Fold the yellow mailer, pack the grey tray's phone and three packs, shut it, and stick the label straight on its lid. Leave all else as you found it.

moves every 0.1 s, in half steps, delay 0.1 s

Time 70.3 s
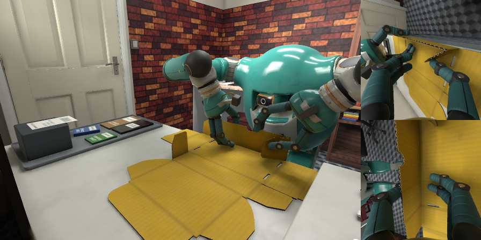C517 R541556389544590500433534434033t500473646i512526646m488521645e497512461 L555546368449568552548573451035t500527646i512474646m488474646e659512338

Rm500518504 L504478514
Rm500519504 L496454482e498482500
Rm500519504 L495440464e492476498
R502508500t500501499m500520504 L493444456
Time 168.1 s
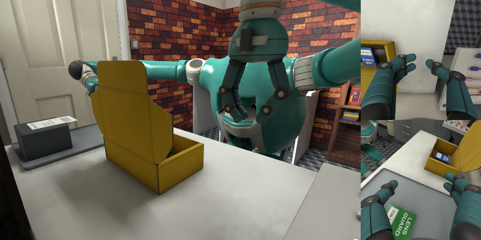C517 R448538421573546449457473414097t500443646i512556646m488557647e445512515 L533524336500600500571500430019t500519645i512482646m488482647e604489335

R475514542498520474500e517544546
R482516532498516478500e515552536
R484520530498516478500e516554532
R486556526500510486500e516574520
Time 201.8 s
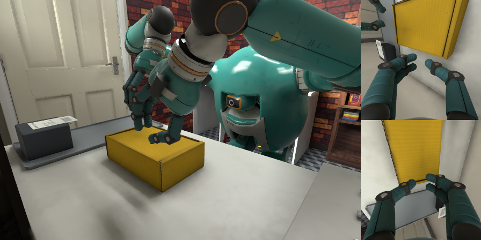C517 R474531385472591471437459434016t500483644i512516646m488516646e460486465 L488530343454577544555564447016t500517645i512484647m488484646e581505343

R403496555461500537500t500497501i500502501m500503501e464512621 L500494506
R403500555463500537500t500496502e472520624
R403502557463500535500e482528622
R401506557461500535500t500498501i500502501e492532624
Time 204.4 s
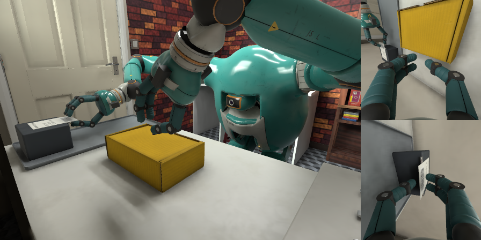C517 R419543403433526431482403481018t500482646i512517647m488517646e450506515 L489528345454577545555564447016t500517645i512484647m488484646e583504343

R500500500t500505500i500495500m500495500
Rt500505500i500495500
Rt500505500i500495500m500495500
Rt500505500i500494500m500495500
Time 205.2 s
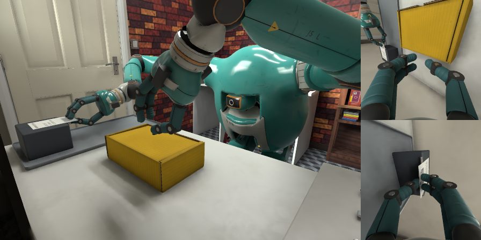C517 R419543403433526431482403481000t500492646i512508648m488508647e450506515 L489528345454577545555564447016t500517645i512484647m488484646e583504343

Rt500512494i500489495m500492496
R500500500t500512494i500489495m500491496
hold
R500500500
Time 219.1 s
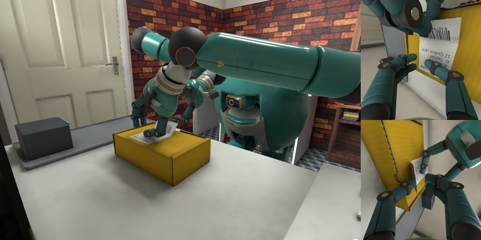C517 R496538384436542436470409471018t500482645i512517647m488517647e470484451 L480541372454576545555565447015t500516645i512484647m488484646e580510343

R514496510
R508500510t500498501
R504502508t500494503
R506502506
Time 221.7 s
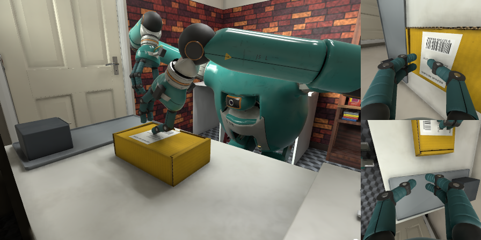C517 R473525420494594467433472431018t500482645i512517647m488517647e455481509 L484539377453577543557564448021t500522647i512484647m488484646e584508342

R445484545529494456500 L506518504t500495499
R464490529518496472500 L502504502t500497499
L504488506
L512486516
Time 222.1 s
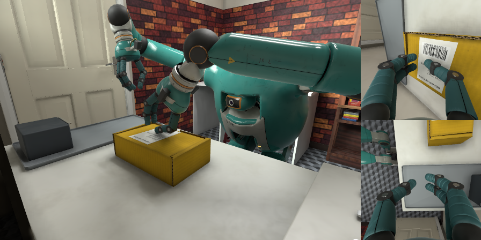C517 R464521428520596482432501426018t500482645i512517647m488517647e454484511 L486540379453577543557564448015t500516645i512484647m488484646e586508341

L520496522
L514512514500498500500
L504518504
L502502502
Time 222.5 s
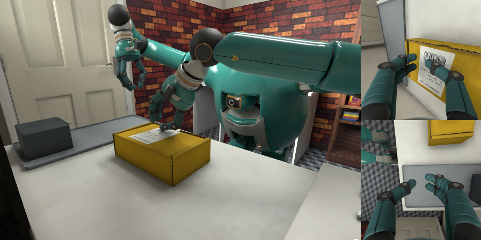C517 R464521428519597483432500426018t500482645i512517647m488517647e454484511 L489541382453577543557564448016t500517645i512484647m488484646e588508340

L504484506
L512484514
L518498520e516488496
L514514514e514496496
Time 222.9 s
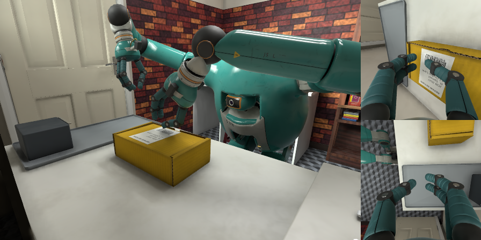C517 R464522428519597483432500426018t500482645i512517647m488517647e454484511 L491539384453577543557564448015t500516645i512484647m488484646e589508340

L506520506
L500516500
L502502496
L516470482t500503501
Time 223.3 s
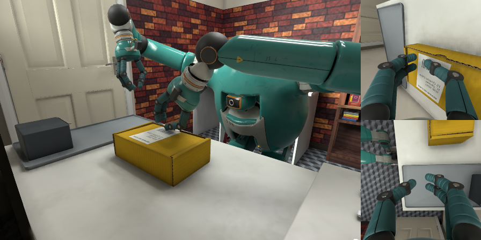C517 R464522428519597483432500426018t500482645i512517647m488517647e454484511 L492542385453577543557564448014t500515644i512484647m488484646e591507340

L535438465
L553436445
L563456433
L567470425t500499500e570488491
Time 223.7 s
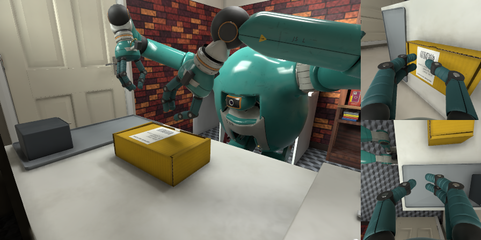C517 R464521428519597483432500426018t500482645i512517647m488517647e454484511 L501531376453577543557564449016t500518645i512484647m488484646e598504338

L567472425e568484497
Re502496500 L569472425
L569474427
L569470425
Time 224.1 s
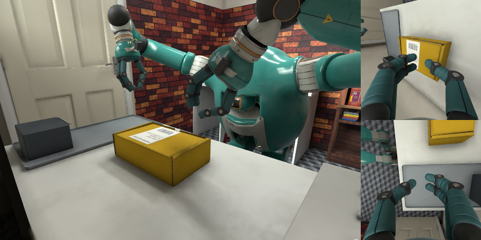C517 R464521428519597483432500426018t500482645i512517647m488517647e454484511 L515525360452577543557564449016t500517645i512484647m488484646e613502337

L563476431t500501500
L539484457
L512494484
L500500498
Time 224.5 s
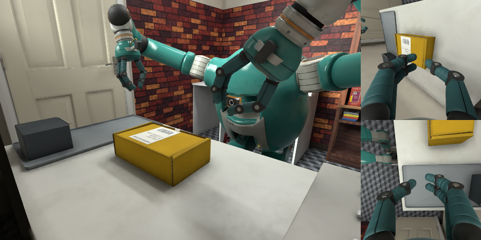C517 R464521428519597483432500426018t500482645i512517647m488517647e455483511 L526521348452576543557564449016t500517645i512484647m488484646e623500338

hold
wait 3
R502500500
hold
hold
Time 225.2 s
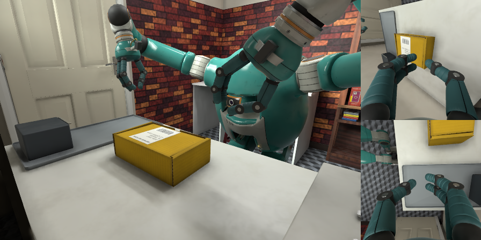C517 R465522428519597483432500426018t500482645i512517647m488517647e455483511 L526521348453577543557564448016t500517645i512484647m488484646e622500338

hold
R498490508t500492500i500509500m500508500 L508490502t500508500i500492500m500491500
R498480514t500484500i500517500m500517500 L518478502t500517500i500483500m500483500
R500476518t500481500i500520500m500520500 L524472502t500520500i500480500m500480500
R500476516 L524474504
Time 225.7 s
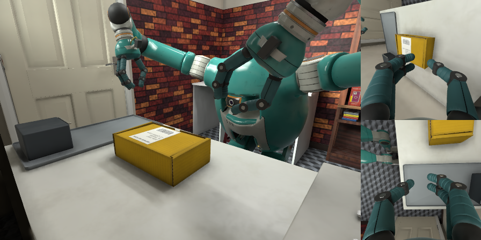C517 R464520430519597483432500426032t500474646i512524647m488524647e455483512 L528518348452577543557564448031t500525646i512477647m488477647e624499338

R500476516 L522474504
R500476516 L522474504
R500478518 L522474502
R500480516 L520476502
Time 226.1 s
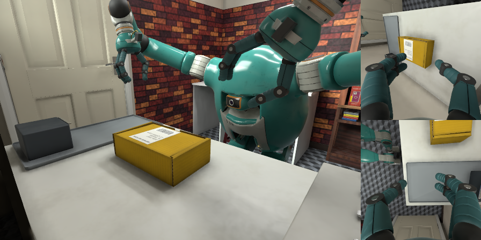C517 R464514434519597483432500426059t500461645i512538647m488538647e456482515 L533512349452577543557564448059t500539645i512463647m488463647e628497340

R498486508 L512486502
hold
R500500500 L500500500
hold
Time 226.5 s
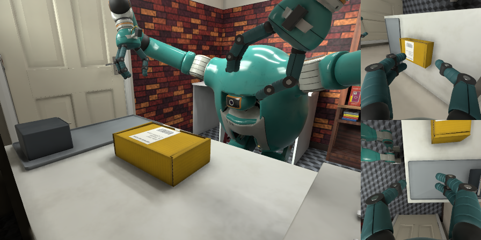C517 R464511435519597483432500426060t500461645i512538647m488538647e456482515 L535509350453577543557564448059t500539645i512462647m488463647e629496340

hold
hold
hold
hold
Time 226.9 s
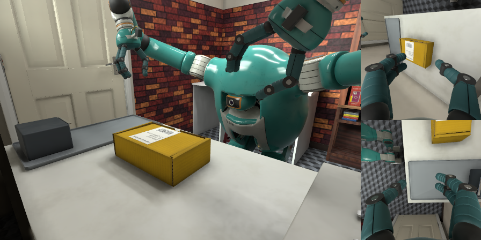C517 R464511435519597483432500426060t500461645i512538647m488538647e456482515 L535509350453577543557564448059t500539645i512462647m488463647e629496340

hold
hold
hold
hold
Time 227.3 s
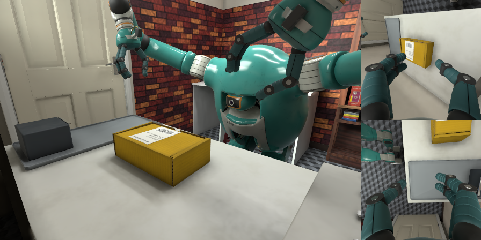C517 R464511435519597483432500426060t500461645i512538647m488538647e456482515 L535509350453577543557564448059t500539645i512462647m488463647e629496340

done
